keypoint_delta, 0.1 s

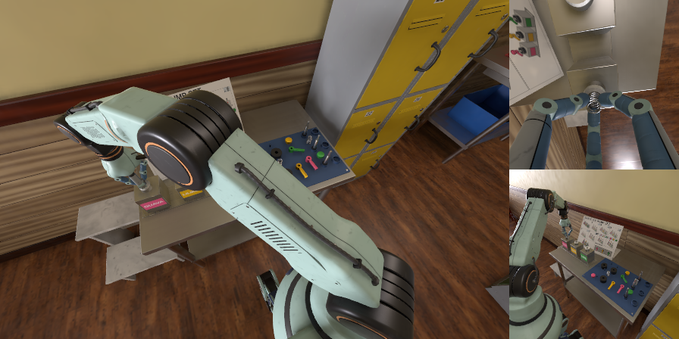R -376 556 319, 0 100 0, -30 0 -95, 14, tips 0 -15 146, 13 8 146, -13 7 146. Base. Head -21 57. Camera 703, 0 84 55, 100 0 0

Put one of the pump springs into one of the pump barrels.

R500504500496500487504500513t500502499i498499499m502499499 B500500500
